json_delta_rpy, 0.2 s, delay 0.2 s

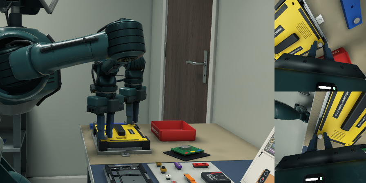R 301 -94 59, 0 0 -100, 83 55 0, 22. L 420 106 59, 0 1 -100, 70 72 1, 22. Base. Camera 160 -1318 371, 19 97 -14, 98 -19 3

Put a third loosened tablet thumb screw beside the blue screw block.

{"right": {"position": {"x": 0.0, "y": -0.1, "z": -0.5}, "rotation": {"roll": 0.0, "pitch": 0.0, "yaw": -0.2}, "grip": 0.07}, "left": {"position": {"x": -0.1, "y": -0.1, "z": -0.4}, "rotation": {"roll": 0.0, "pitch": 0.0, "yaw": -0.3}, "grip": 0.07}}
